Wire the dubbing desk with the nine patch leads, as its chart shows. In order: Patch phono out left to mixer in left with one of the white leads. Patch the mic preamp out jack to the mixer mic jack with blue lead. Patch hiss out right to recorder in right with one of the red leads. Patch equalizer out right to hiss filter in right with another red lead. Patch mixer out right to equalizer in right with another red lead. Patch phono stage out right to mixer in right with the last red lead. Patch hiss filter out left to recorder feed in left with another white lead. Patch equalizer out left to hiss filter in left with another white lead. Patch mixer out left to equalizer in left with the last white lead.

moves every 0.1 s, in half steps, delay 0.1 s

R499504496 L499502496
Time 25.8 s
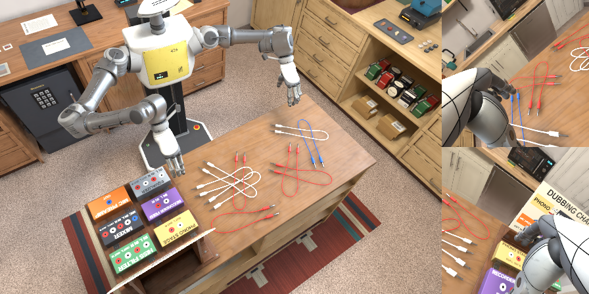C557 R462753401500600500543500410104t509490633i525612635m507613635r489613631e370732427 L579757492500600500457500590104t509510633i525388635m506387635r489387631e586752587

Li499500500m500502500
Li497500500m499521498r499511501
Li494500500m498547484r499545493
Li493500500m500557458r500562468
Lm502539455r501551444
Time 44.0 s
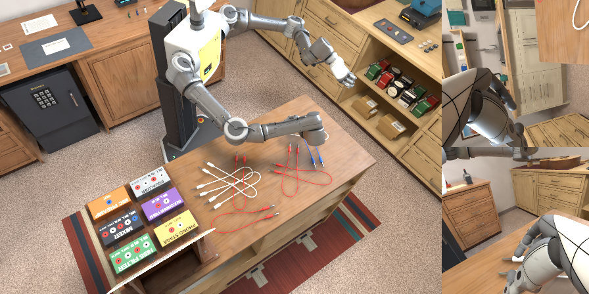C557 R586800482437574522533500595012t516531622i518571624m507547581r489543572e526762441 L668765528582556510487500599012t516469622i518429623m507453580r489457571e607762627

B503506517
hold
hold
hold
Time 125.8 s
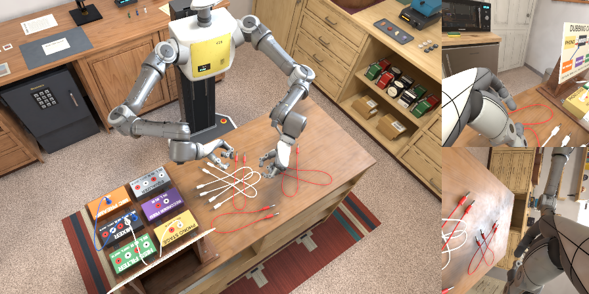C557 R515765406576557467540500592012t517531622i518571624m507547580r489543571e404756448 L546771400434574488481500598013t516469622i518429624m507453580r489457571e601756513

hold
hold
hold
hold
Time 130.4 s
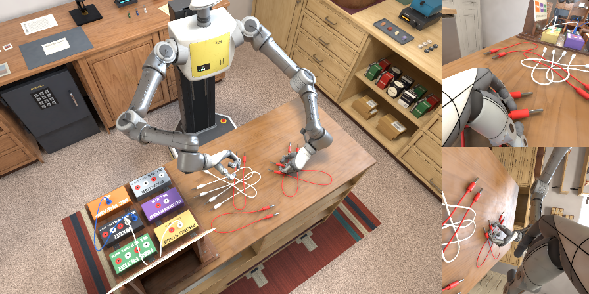C557 R523775400574556464544500590012t517531622i518571624m507547580r489543571e413761446 L579821436437575520530500595008t517467622i519433624m507453580r489457571e613780534

Lt500496501i500505500
Li500505500
Lt501496500i501505500
Lt500499500i500501500
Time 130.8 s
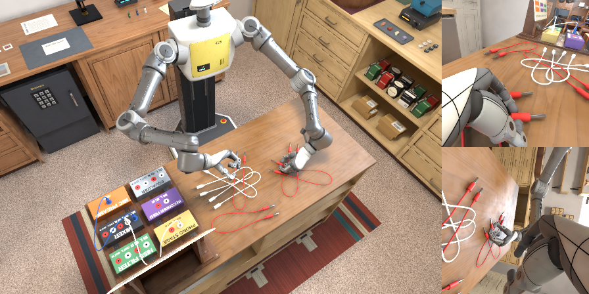C557 R523775400574556464544500590012t517531622i518571624m507547580r489543571e413761446 L579821436437575520530500595003t517464622i519437624m507453580r489457571e613780534

Lt501495499i501505498m500500499r500500499
Lt501491498i502508496m500500496r500500497
L503504497t501488496i502511494r500500497
L501478496t501489497m500500497r500500497
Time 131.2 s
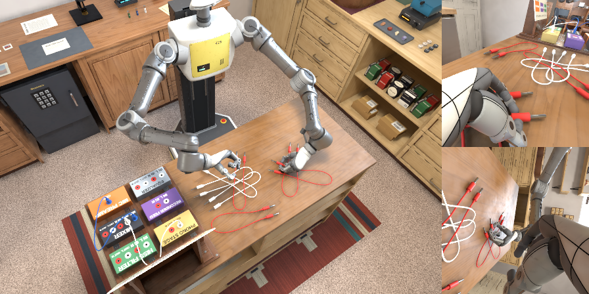C557 R523775400574556464544500590012t517531622i518571624m507547580r489543571e413761446 L579821436437575520530500595001t517463622i520439623m507453577r489456569e613780534

L499446496t501489496i501510495m500500497r500500497
L498412499497504497500t501493498i501507497m500500497r500500497
L494396502496506493500t501494498i501506498m500500497r500499497
L492390500496510486500t500493498i501507497m500500497r500499497e530430503
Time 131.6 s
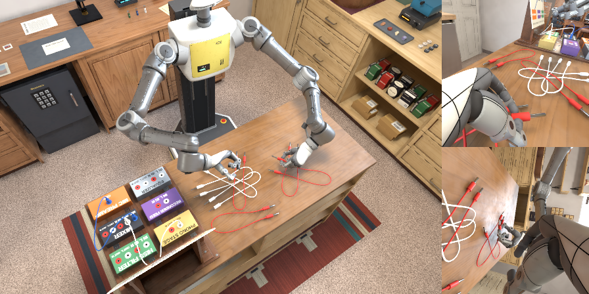C557 R523775400574556464544500590012t517531622i518571624m507547580r489543571e413761446 L579805436439577520532500595002t517463622i519438624m507453573r489456565e617774535

R503504497 L489390499495514483500t501492497i502508496m500500497r500499497
R506502498500498500500 L487388499493516479500t501491497i502509495m500500497r500499497
R509500502500496500500 L486390502490518478500t501489496i502510495m500499497
R514500507500492500500 L484388502488520476500t501489496r500499498
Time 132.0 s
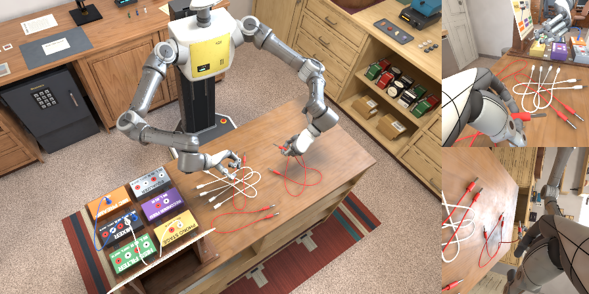C557 R524775401575556465542500591012t517531622i518571624m507547580r489543571e413761446 L576782437453586521541500591001t517463622i520439623m507452569r489455561e619759532

R519504511500490500500 L482390503487520474500t501490496r500499499
R527508516499488498500e508498498 L480392503487520472500t501490496e503416489
R532512521500486500500e512498497 L480392503485522473500
R537516523500484500500e516502498 L481396505483524473500t501491497i501508496
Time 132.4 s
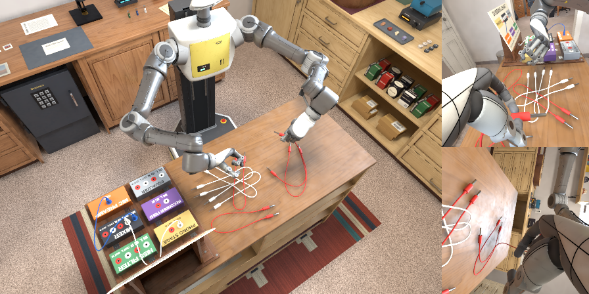C557 R529776405578556471535500594012t517531622i518571624m507547580r489543571e418762445 L573759438473595517554500584002t518463622i520439623m507452568r489454560e618743528

R542522526500484500500 L481398505481522474500t500495499i500505498
R545526530500484500500 L481400505481522476500i500504498
R545530530500482500500 L481400505479522476500m500500501r500500501
R545532530500482500500 L481400505479522476500
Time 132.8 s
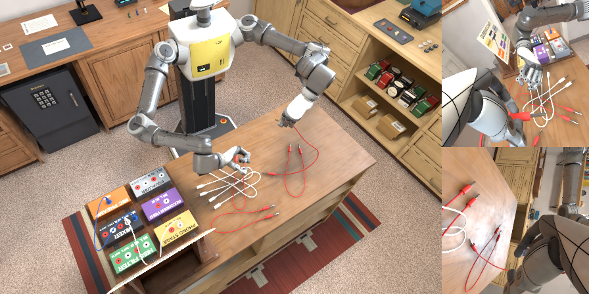C557 R537780411581556481523500597012t517531622i518571624m507547580r489543571e426765444 L569737439493600506567500574002t517463622i519438624m507452568r489454560e614729525

R544534528500482500500 L481398505478522477500r500500501
R539536525500484500500 L481394505478522479500
R535534522500486500500 L485392504479522481500e478424504
R527530516500488500500 L486390504479518483500e474420505
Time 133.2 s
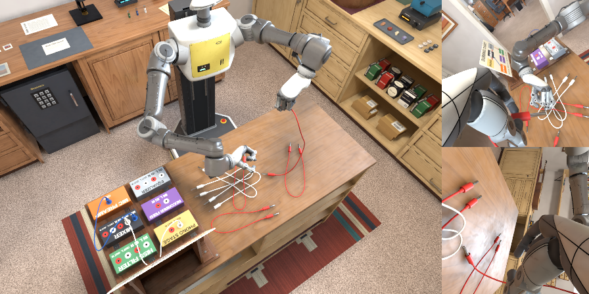C557 R545786418583555491511500599012t517531622i518571624m507547580r489543571e435768444 L565715440508599490578500563002t517463622i519438623m507452569r489454561e609715523

R519524510500490500500 L488394503482516486500
R514520505 L492416502488510493500
R508512500501496502500 L496440499495504497500
L501472496t501494498i501506498
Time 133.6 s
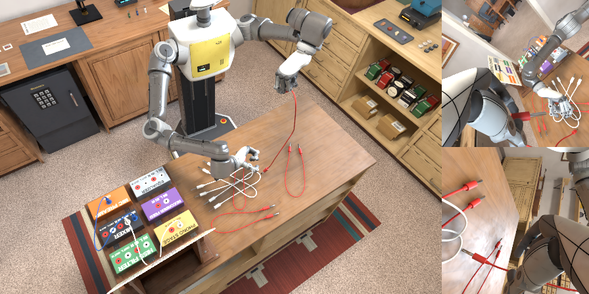C557 R548790420583555495506500600012t517531622i518571624m507547580r489543571e439770444 L563697441514597480582500557002t517463622i519438623m507452569r489454561e603704522

R503504497500500500500 L503492495t501495498i501505498
R503504497
hold
hold
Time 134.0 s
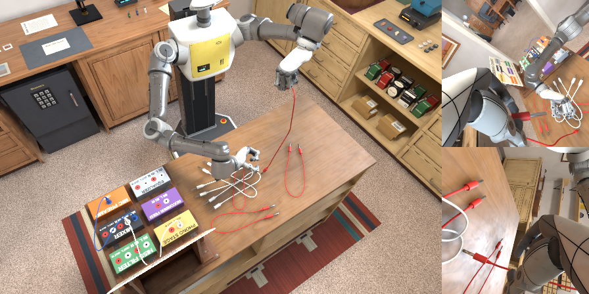C557 R548790420583555495506500600012t517531622i518571624m507547580r489543571e439770444 L563695441514597480582500557002t517463622i519438624m507452569r489454561e602703522

hold
L501502498
hold
hold
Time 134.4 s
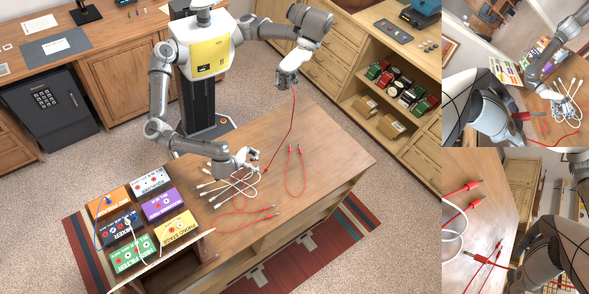C557 R548790420583555495506500600012t517531622i518571624m507547580r489543571e439770444 L563695441514597480582500557002t517463622i519438624m507452569r489454561e602703522

hold
hold
hold
R517530508502506514500e493490498
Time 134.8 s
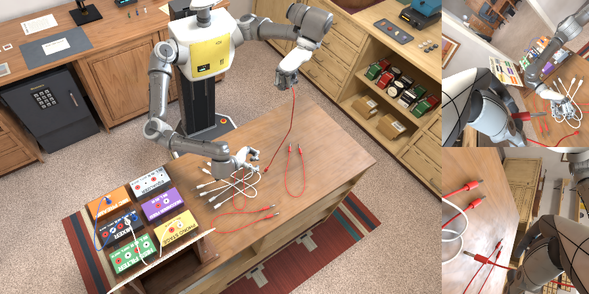C557 R548790420583555495506500600012t517531622i518571624m507547580r489543571e439770444 L563695441514597480582500557002t517463622i519438624m507452569r489454561e602703522

R532556521501512527500e503490497
R542570526503516534500e516490498
R541568524502518532500
R542556512501512520500
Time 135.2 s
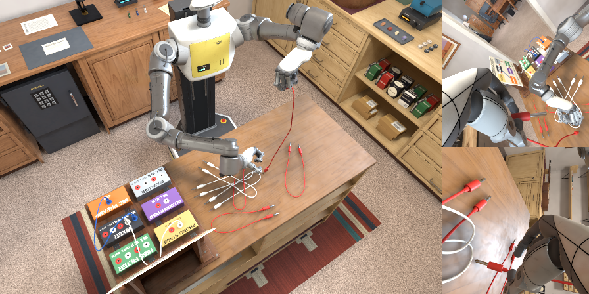C557 R554803424569572488516501599012t517531622i518571624m507547580r489543571e444768444 L563695441514597480582500557002t517463622i519438624m507452569r489454561e602703522

R541542498 L501502498
R534530489
R527520491
R515512494
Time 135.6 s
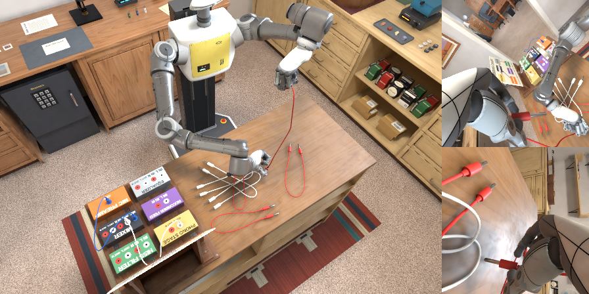C557 R561809424566574487518501598012t517531622i518571624m507547580r489543571e452770445 L563695441514597480582500557002t517463622i519438624m507452569r489454561e602703522

R507506496
hold
hold
hold
hold
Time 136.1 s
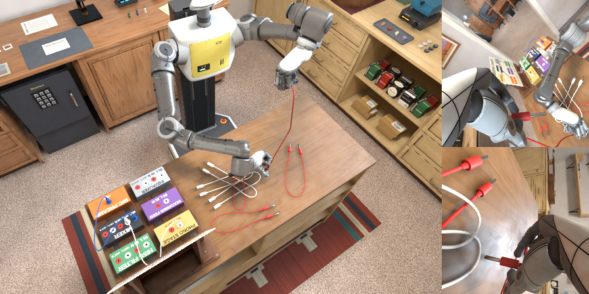C557 R562809424566574487518501598012t517531622i518571624m507547580r489543571e453770445 L563695441514597480582500557002t517463622i519438624m507452569r489454561e602703522

hold
R501504496
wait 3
Rt500503501i500496500
Rt500504501i500495500
Rt501505500i501494500
Rt501506500i501494500
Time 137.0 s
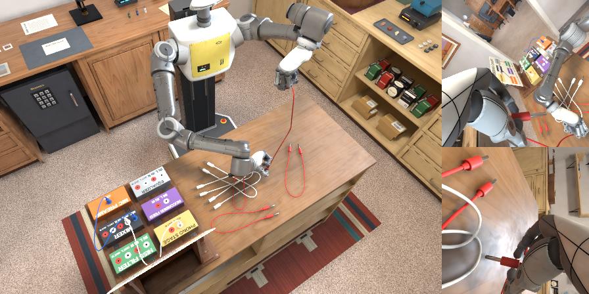C557 R562809424566574487518501598007t517534623i518567624m507547580r489543571e453770445 L563695441514597480582500557002t517463622i519438624m507452569r489454561e602703522

Rt501506500i500494500
Rt500501499i500498499
Rt501505498i501495497m500500499
Rt501509496i502491495m500500496r500500497
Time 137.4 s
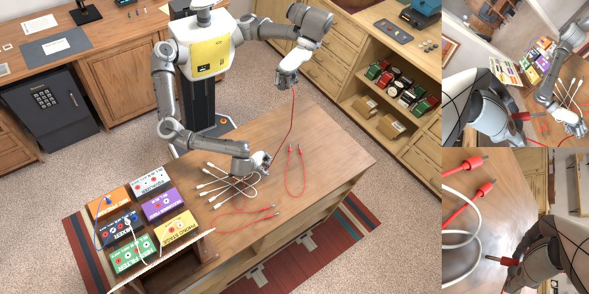C557 R562809424566574487518501598002t517537623i519564624m507547580r489543571e453770445 L563695441514597480582500557002t517463622i519438624m507452569r489454561e602703522

Rt501512496i502488495
Rt501511496m500500497r500500497
R498490492t501511496m500500497r500500497 L499508498498498499500
R490466486t501511496m500500497r500500497 L496516499495498495500
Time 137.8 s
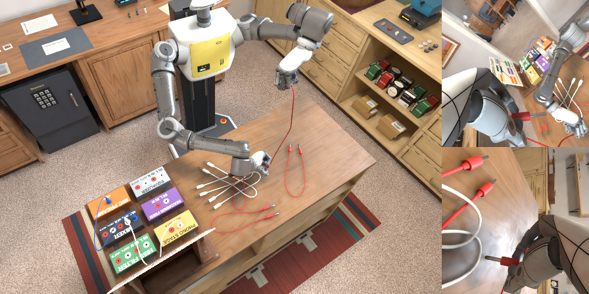C557 R562809424566574487518501598001t518538622i519563624m507547576r489543567e453770445 L563695441514597480582500557002t517463622i519438624m507452569r489454561e602703522

R479444476t501511496m500500497r500500497 L486530502490496492500
R469430469499500498500t501511496m500500497r500501497e461458485 L476544504485494489500
R456428458501502496500e450454484 L470562506482494488500
R448434449500504494500t501511496m500500497r500501497e445464487 L464572505480494487500i501506497
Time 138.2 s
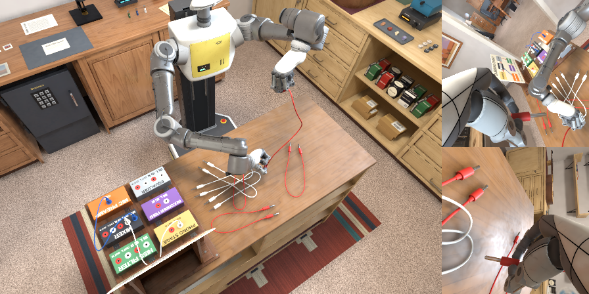C557 R556797419567573486518501598001t518538622i519563624m507547571r489544563e448763443 L560702442521594472580500560002t517463622i519438624m507452569r489454561e608709525

R442444443500504494500e444472492 L460580506480494485500t501494498i501507496
R437450440500504492500 L456582507480492485500t501492498i501508496m500500499r500500499
R435456438498504492500t501511496m500501498r500502499 L455588510481492484500t501491497i501509496
R432462437498504492500 L453592510481492482500t502490497i502510496
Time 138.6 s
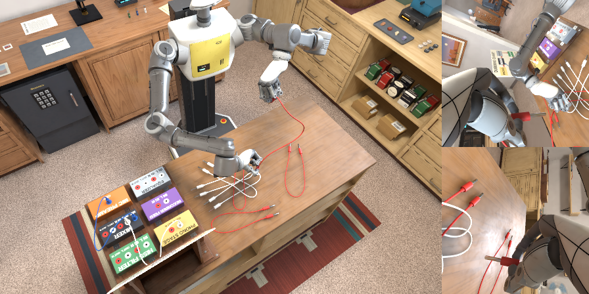C557 R542783407571569484522501598001t518538622i519563624m507548569r489545561e439758442 L551719444535585459576500565002t517463622i519439623m507452568r489454561e613718526

R434468436498504492500 L453592510479492481500i502510495
R432470435499504490500e449480501 L453594508479492481500
R432472435499506490500e451478500 L454594508479492481500
R434474436497506490500 L454592508478492479500
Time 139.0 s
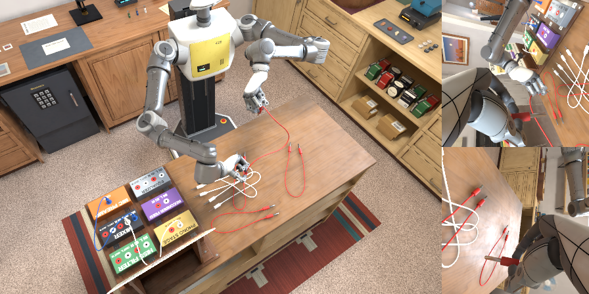C557 R529777396575564481524500597001t518538622i519563624m507548567r489547560e433754441 L542735445546574451573500569002t517463622i519439623m507452568r489454560e612728522

R445478446497504490500 L461578508480492480500
R463484460498504492500 L475556507486494485500
R481490476 L488532503491496490500
hold
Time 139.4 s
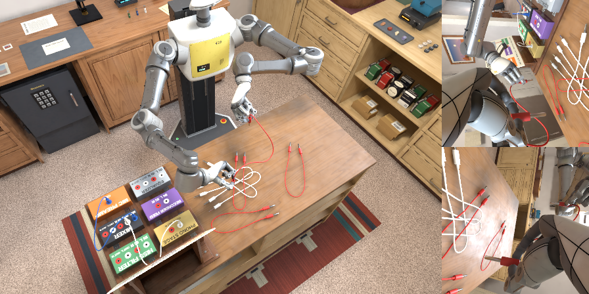C557 R518772386578559478527500596001t518538622i519563624m507548567r489547560e431753441 L535748447557560445569500572002t517463622i519439623m507452568r489454560e607735517

R503500495 Lt501491497i501508496
L503502497500500500500t501494498i501505498
Lt501496499i501504499
Lm500500501r500500501
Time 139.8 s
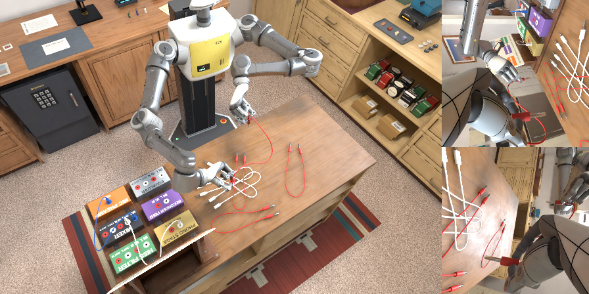C557 R518771386578559478527500596001t518538622i519563624m507548567r489547560e431752441 L535749447559559444569500573002t517463622i519438624m507452568r489454560e606735516

hold
Li500505497
hold
hold
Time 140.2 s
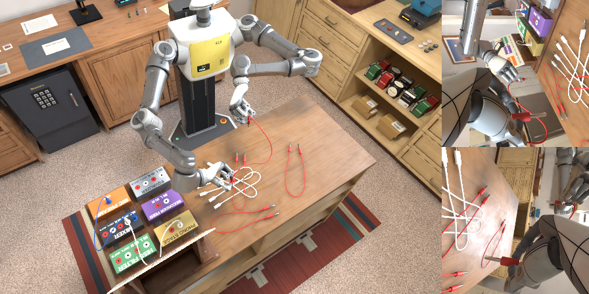C557 R518771386578559478527500596001t518538622i519563624m507548567r489547560e431752441 L535749447559559444569500573002t517463622i519438624m507452569r489454561e606735516

B500497500
Rt501511496 B501491500
Rt501511496 B501482501
Rt501511496 B502474501
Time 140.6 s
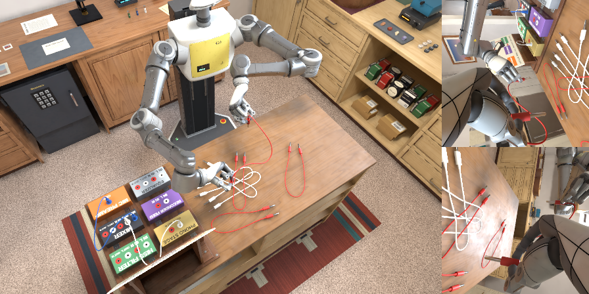C557 R516771385577559478527500596001t518538622i519563624m507548567r489547560e428752439 L534749446558559444569500572002t517463622i519438623m507452569r489454561e604735515

Rt501511496 B502466501
Rt501511496 B502458500
Rt501511496 B503451501
Rt501511496 B503446501
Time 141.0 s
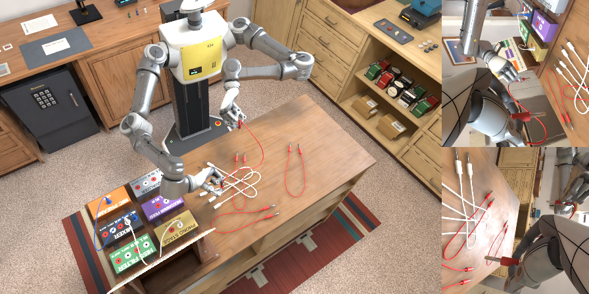C557 R504771378577559478527500596001t518538622i519563624m507548567r489547560e414752431 L521749439559559444569500573002t517463622i519438623m507452569r489454561e589735507

Rt501511496 B504441501
Rt501511496 B504436501
Rt501511496 B504433501
Rt501511496 B504430501
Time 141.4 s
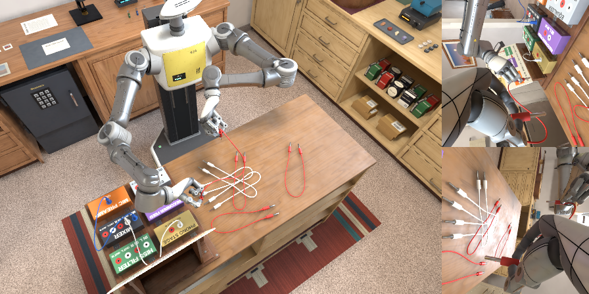C557 R483771365578559478527500596001t518538622i519563624m507548567r489547560e392752418 L500749426559559445568500573002t517463622i519438623m507452569r489454561e567735494

Rt501511496 B504429501
Rt501511496 B505428501
Rt501511496 B504429501
Rt501511496 B504430501
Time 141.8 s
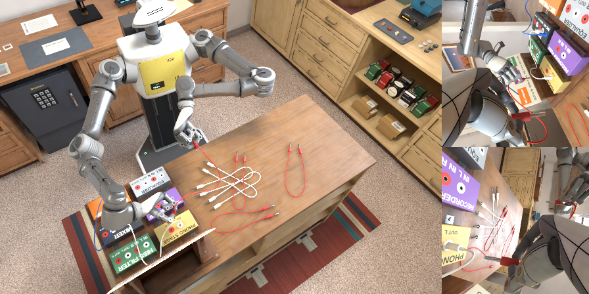C557 R458771350578559478527500596001t518538622i519563624m507548567r489547560e367752403 L474749411559559445568500573002t517463622i519438623m507452569r489454561e542735479

Rt501511496 B504432501
Rt501511496 B504435501
Rt501511496 B504440501
Rt501511496 B503445501
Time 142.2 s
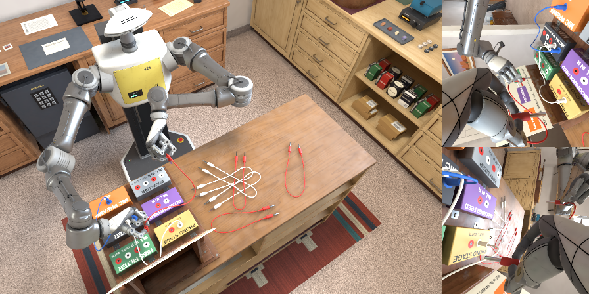C557 R434771336578559479526500596001t518538622i519563624m507548567r489547560e344752389 L451749397559559445568500573002t517463622i519438623m507452569r489454561e519735466

Rt501511496 B503451501
Rt501511496 B502458501
Rt501511496 B502465500
Rt501511496 B502473500
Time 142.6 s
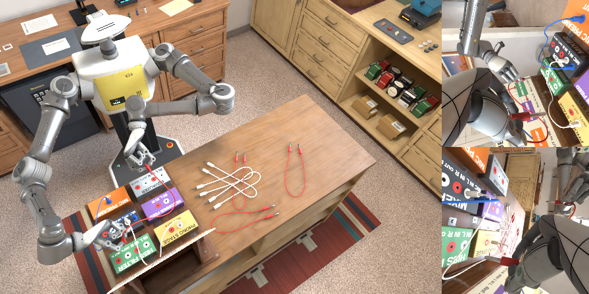C557 R418771326578559479526500597001t518538622i519563624m507548567r489547560e329752380 L434749387559559445568500574002t517463622i519438623m507452569r489454561e504735458

Rt501511496 B502481500
Rt501511496 B501489501
Rt501511496
Rt501511496
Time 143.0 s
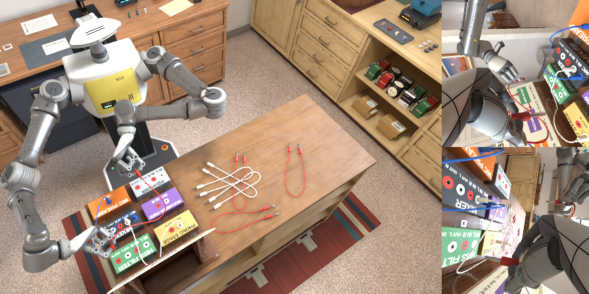C557 R413771323578559479526500597001t518538622i519563624m507548567r489547560e325752377 L429749384560559445568500574002t517463622i519438623m507452569r489454561e500735455

Rt501511496
Rt501511496
Rt501511496i502489494
Rt501511496
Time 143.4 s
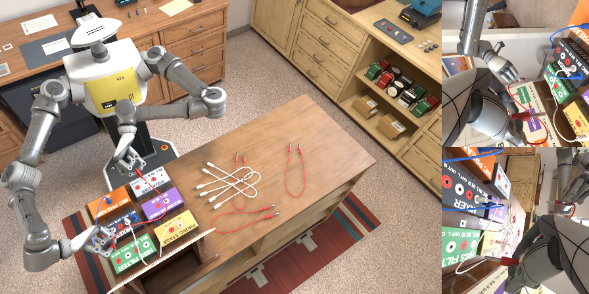C557 R413771323578559479526500597001t518538622i519563624m507548567r489547560e325752377 L429749384559559445568500574002t517463622i519438623m507452569r489454561e499735455

Rt501511497
Rt501511497i501490495
Rt501511496
hold
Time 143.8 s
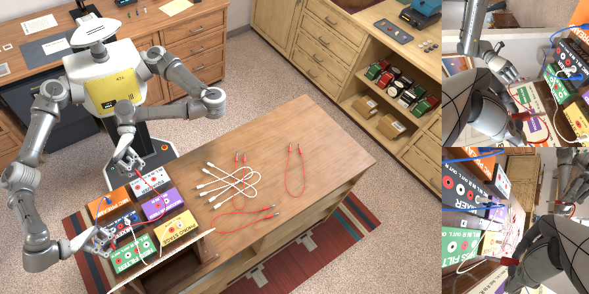C557 R413771323578559479526500597001t518538622i519563624m507548567r489547560e325752377 L429749384559559445568500574002t517463622i519438623m507452569r489454561e499735455

R503504497t501511496
Rt501511496
Rt501511496
R500514494t501511496 L502514499
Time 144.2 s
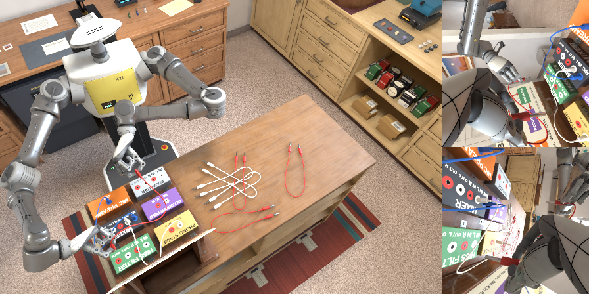C557 R413771323578559479526500597001t518538622i519563624m507548567r489547560e324752377 L429749384559559445568500574002t517463622i519438623m507452569r489454561e499735455

R492546486500504500500t501511496 L493548498500496500500
R484580479500508500500t501511496 L487582497500492500500
R484600479500508500500t501511496 L482598494500492500500t501495498i501504499
R492590484500506500500t501511496 L484586496500494500500t501494498i501505498
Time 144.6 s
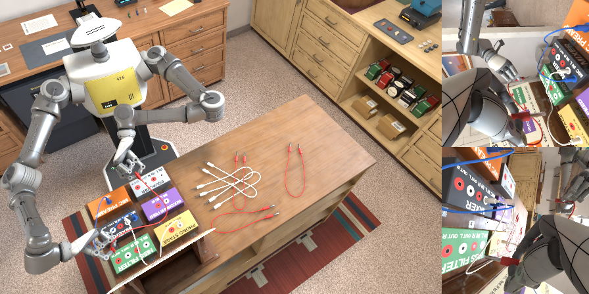C557 R410782321577559476529500596001t518538622i519563624m507548567r489547560e323759378 L427760384561559447565500576002t517463622i519438623m507452569r489454561e496744452

R500554492t501511496e477522506 L492552500t501493497i501506497
Rt501511496e476500502 Li501507497m500500499r500500499
Rt501511496 Lt501494498i501506498
Rt501511496 Lt501496499i501504499
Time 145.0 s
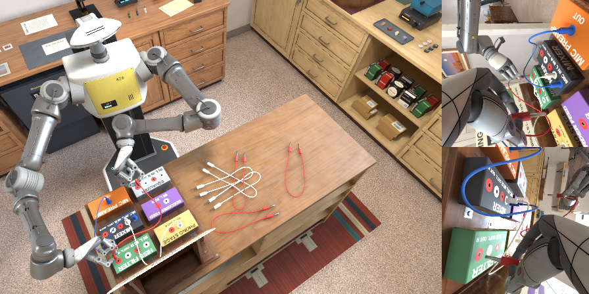C557 R409791320577559475531500595001t518538622i519563624m507548567r489547560e322762378 L425768384562559448564500577002t518463622i519438624m507452568r489454561e495748451

Rt500511496 Li501505498m500500501r500500501
Rt500511496
R503504495t500511496
R503504495t500511496
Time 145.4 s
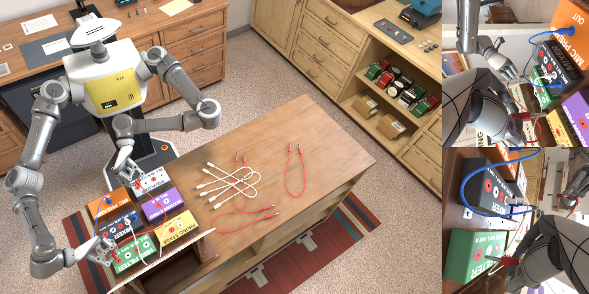C557 R409791320577559475531500595001t518538622i519563624m507548567r489547560e322762378 L425768384562559448564500577002t517463622i519438624m507452569r489454561e495748451

Rt500511496
Rt500511496
Rt500511496
Rt500511496
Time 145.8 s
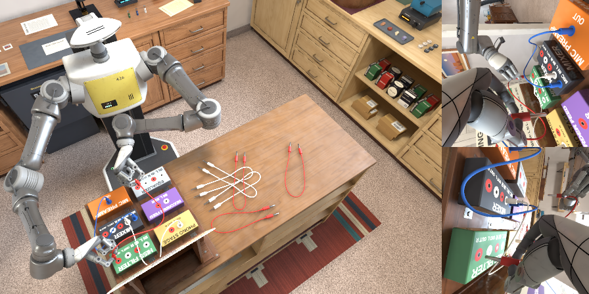C557 R409791320577559475531500595001t518538622i519563624m507548567r489547560e322762378 L425768384562559448564500577002t517463622i519438624m507452569r489454561e495748451

Rt500511496
R503504495501500498500t500511496
R503510495504500493500t500511496
R503518495509500485500t500511496
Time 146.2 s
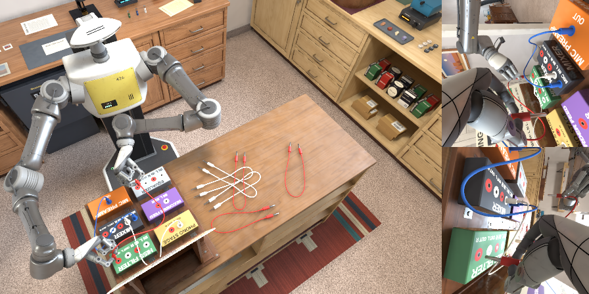C557 R409791320578558475531499595001t518538622i519563624m507548567r489547560e323762378 L425768384562559448564500577002t517463622i519438624m507452569r489454561e495748451

R503520495t500511496
R502518493503500495500t500511496
R503516495t500511496
R503516497t500511496
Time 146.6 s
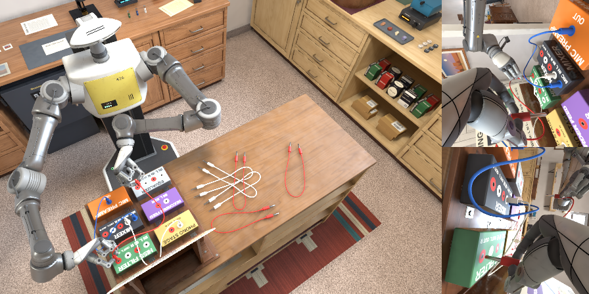C557 R409794319581554477531494595001t518538622i519563624m507548567r489547560e324765379 L425768384562559448564500577002t517463622i519438624m507452569r489454561e495748451

R503518495t500511496
R503518495t500511496
R503514495t500511496
Rt500511496
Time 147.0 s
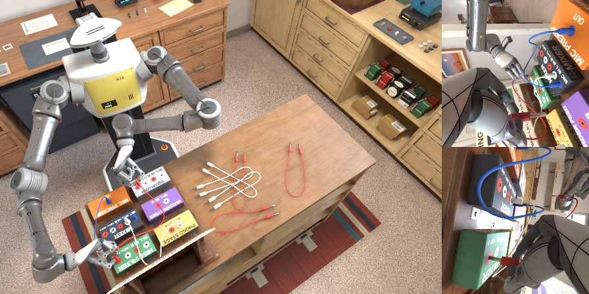C557 R409797320581554477531494595001t518538622i519563624m507548567r489547560e324766379 L425768384562559448564500577002t517463622i519438624m507452569r489454561e495748451

Rt500511496
Rt500511496
Rt501514495i503486493m500500501
Rt502525488i505477485m500500502r500499501
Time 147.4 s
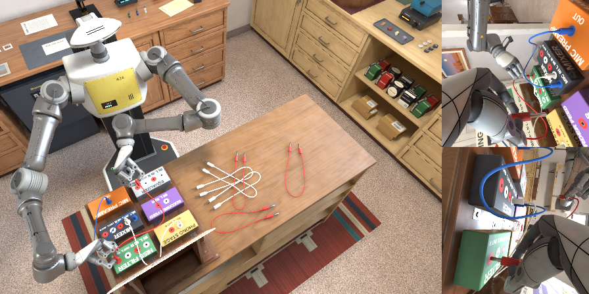C557 R409797320581554477531494595001t518538622i519563624m507548568r489547560e324767379 L425768384562559448564500577002t517463622i519438624m507452569r489454561e495748451

R505508495t504535480i507468475
R503516495t504535480m501500500
R503522495t504534481i507468476m500500499r500501500
R503526495t503534481r500501499
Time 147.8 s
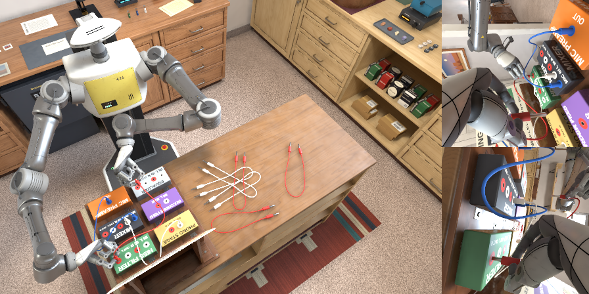C557 R409799320581554477531494595000t518540621i519563623m507548569r489546561e325767379 L425768384562559448564500577002t517463622i519438624m507452569r489454561e495748451

R505526495t503534481
R503530495t503534481
R503534495t503534481
R505536495t503534481
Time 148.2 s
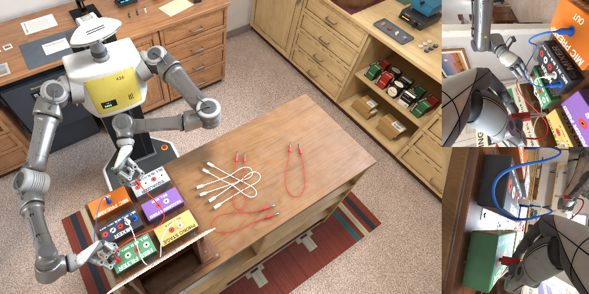C557 R409802320581554477531494595000t518540621i519562623m507548568r489547560e326769380 L425768384562559448564500577002t517463622i519438624m507452569r489454561e495748451

R503534495t503534481
R503532495t504534482
Rt504534482
Rt504534482
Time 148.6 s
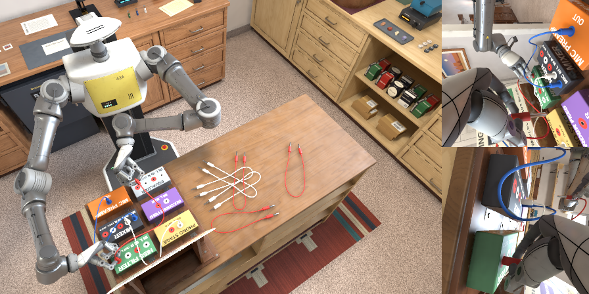C557 R409803319581553477531494595000t518540621i519562623m507548568r489547560e327769380 L425768384562559448564500577002t517463622i519438624m507452569r489454561e495748451

Rt504534482
Rt503526488i506475484
R503524495t501509497i502490496
R503516495t500500501i500500501
R504508493500500500500t500499500i500501500
R506496492
